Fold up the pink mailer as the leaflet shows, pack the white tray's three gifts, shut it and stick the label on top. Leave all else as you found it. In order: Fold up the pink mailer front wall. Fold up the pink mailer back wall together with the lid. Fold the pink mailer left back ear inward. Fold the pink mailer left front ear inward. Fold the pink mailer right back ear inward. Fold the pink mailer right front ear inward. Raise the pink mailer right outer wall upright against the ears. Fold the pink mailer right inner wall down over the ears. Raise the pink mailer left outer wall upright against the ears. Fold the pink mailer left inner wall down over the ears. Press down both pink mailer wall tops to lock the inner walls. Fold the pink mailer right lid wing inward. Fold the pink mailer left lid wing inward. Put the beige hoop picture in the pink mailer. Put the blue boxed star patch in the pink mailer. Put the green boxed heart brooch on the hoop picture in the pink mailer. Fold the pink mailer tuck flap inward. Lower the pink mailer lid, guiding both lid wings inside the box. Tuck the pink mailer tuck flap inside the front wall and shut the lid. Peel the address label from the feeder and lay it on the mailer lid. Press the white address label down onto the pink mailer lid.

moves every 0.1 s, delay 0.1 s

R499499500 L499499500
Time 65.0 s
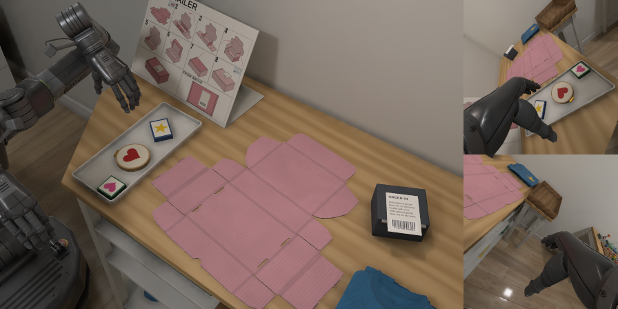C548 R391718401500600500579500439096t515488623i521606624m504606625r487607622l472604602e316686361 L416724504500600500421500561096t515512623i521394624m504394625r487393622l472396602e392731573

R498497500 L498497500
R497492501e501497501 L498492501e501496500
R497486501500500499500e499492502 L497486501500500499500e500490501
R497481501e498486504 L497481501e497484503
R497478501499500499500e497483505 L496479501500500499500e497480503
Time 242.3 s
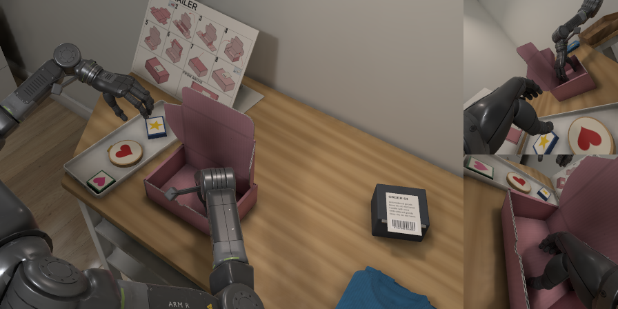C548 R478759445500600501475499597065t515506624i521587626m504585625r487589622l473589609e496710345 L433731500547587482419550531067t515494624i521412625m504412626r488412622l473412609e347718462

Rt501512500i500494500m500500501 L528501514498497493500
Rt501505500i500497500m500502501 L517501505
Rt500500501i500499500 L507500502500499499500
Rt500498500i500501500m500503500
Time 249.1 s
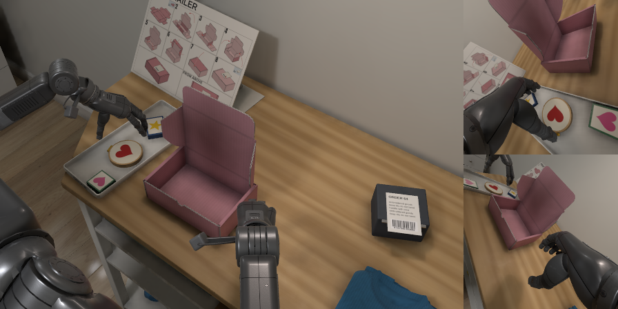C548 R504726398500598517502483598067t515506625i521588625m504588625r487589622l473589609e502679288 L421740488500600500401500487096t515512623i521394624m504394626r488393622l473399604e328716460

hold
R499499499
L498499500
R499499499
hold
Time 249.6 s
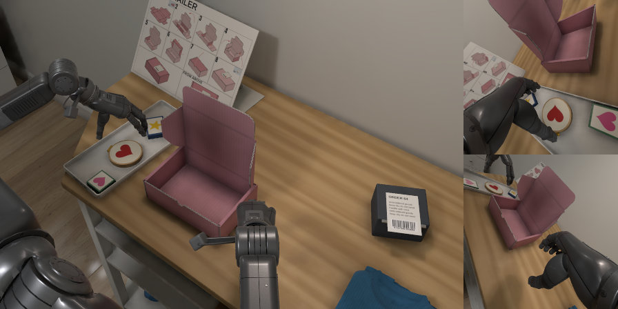C548 R503726397500599517502483598067t515506625i521588625m504588625r487589622l473589609e502679288 L420740488500600501401500487096t515512623i521394624m504394626r488393622l473399604e328716460

hold
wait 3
L500507500
L499514500
L499521500
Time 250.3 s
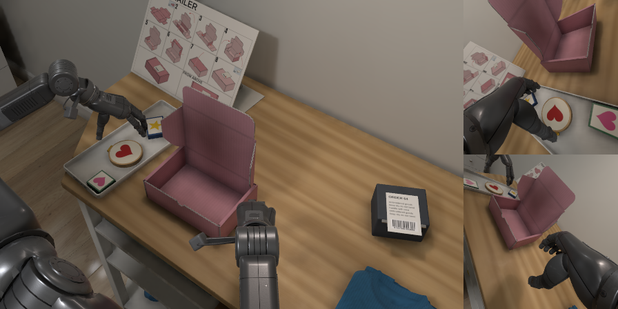C548 R504726397500599517502483598067t515506625i521588625m504588625r487589622l473589609e502679288 L421743488500600500401500487096t515512623i521394624m504394626r488393622l473399604e328716459

L499523500
L499525500
L499525500
L500522500
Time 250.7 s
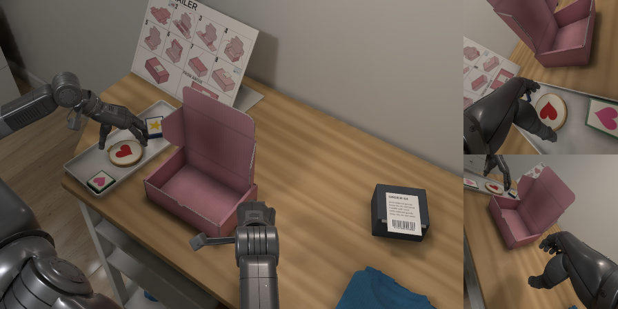C548 R503726397500599517502483598067t515506625i521588625m504588625r487589622l473589609e502679288 L420753488500600500401500487096t515512623i521394624m504394626r488393622l473399604e327719456

L500518500
L500512500
L500508501
hold
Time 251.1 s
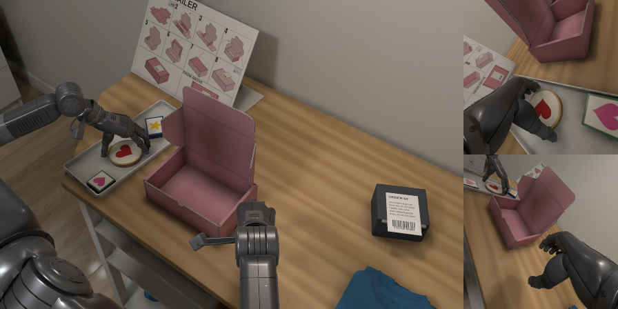C548 R503726397500599517502483598067t515506625i521588625m504588625r487589622l473589609e502679288 L420758488500600500401500487096t515512623i521394624m504394626r488393622l473399604e327720454

L499501500
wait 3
Lt500492501i500507501m500502499r500503500l499503502
Lt500490501i500510501m500505499r500505500l499505503
Li500508501m500504500
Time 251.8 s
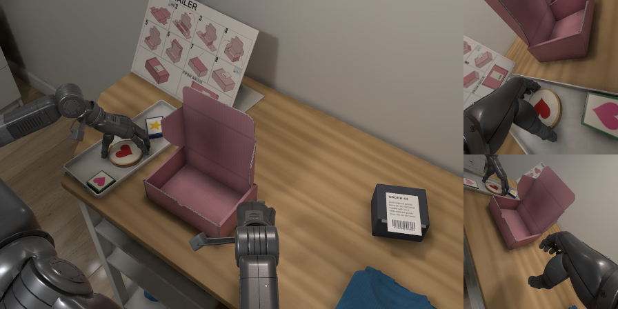C548 R503726397500599517502483598067t515506625i521588625m504588625r487589622l473589609e502679288 L420759488500600500401500487093t515506624i521400625m504397625r488397622l472402606e327720454

Lt500498500i500501500m500506500r500504500l500504502
Lt500499501i500501501m500506500r500504500l500505502
Lt500494501i500505501m500501500r500506500l501500500
Lt500486501i500508501r500506500l500499499
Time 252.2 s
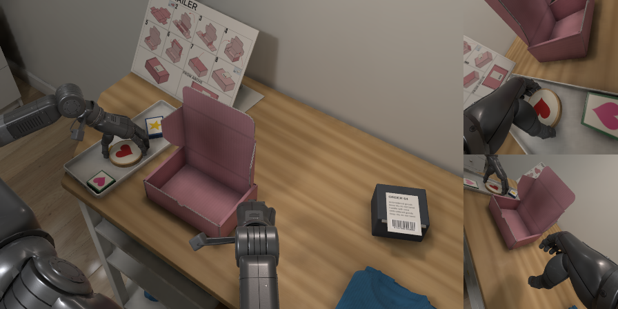C548 R503726397500599517502483598067t515506625i521588625m504588625r487589622l473589609e502679288 L420759488500600500401500487091t515506624i521401625m504400625r488402622l472407608e327720454

Lt500480501i500509501m500501500
Lt500481502i500510502m500504501r500501500
Li499511502r500502500
Li499512502
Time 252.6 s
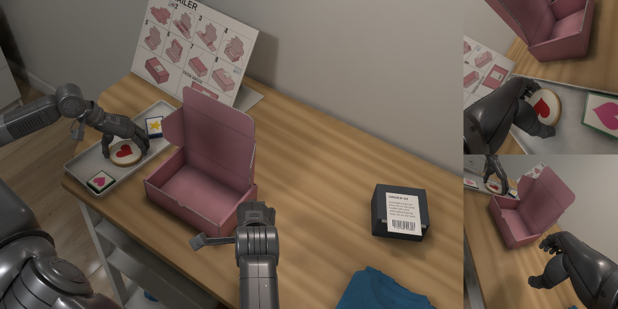C548 R503726397500599517502483598067t515506625i521588625m504588625r487589622l473589609e502679288 L420759488500600500401500487089t515503624i521400625m504398625r487403622l473409608e327720454

Lt500483501
L500498500
L500491500
L500481500
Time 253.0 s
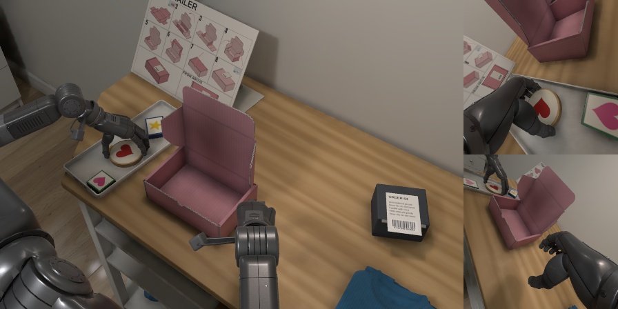C548 R503726397500599517502483598067t515506625i521588625m504588625r487589622l473589609e502679288 L420757487500600501401500487089t515503624i521401625m504399626r487404622l473409608e327720454

L500469498e503495507
L501461493
L504463477500501501500
L507470461500502501500
